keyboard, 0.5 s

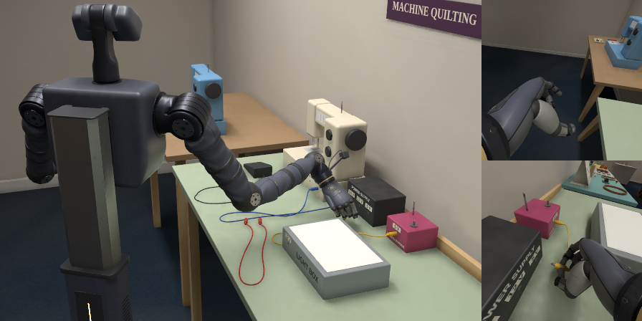R 368 858 1685, 43 89 13, 29 0 -96, 1, tips 18 35 106, 19 56 108, 7 45 62, -11 44 55, -23 42 51. L -406 700 2012, 43 79 44, 71 0 -70, 48, tips 15 -4 124, 15 -89 125, 6 -43 74, -10 -40 66, -21 -39 60. Base. Camera 894, 0 36 93, 100 1 0

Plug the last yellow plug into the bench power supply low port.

R> d28 f7 w8 k1 j4 x1
